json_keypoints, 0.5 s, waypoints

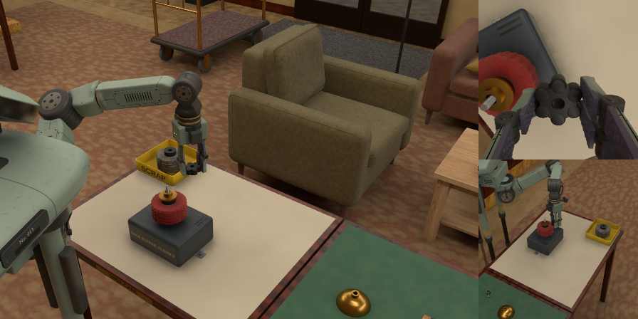R 606 -228 229, 1 -1 -100, 71 -71 1, 43. Base. Camera -506 -698 1047, 80 24 -55, 29 -96 1
{"arm": {"points": [605.0, -227.1, 348.5, 583.5, -205.5, 228.2, 628.1, -250.2, 228.8]}, "base": [0.0, 0.0, 0.000]}

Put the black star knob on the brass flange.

{"arm": {"points": [538.5, -184.6, 367.5, 517.4, -168.2, 247.4, 559.8, -201.5, 247.5]}, "base": [-0.2, 0.0, 0.000]}
